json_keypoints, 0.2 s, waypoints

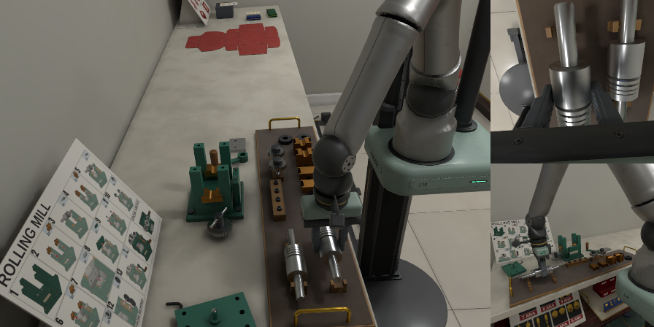R 352 -299 80, 0 0 -100, 1 -100 0, 43. Base. Camera 973 -439 718, -83 -3 -56, 1 100 -7
{"arm": {"points": [351.9, -299.3, 200.5, 351.4, -267.5, 80.6, 352.2, -330.1, 80.3]}, "base": [0.0, 0.0, 0.000]}

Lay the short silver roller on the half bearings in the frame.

{"arm": {"points": [325.1, -327.3, 242.1, 325.0, -300.7, 122.2, 325.5, -353.2, 122.1]}, "base": [-0.2, 0.0, 0.000]}
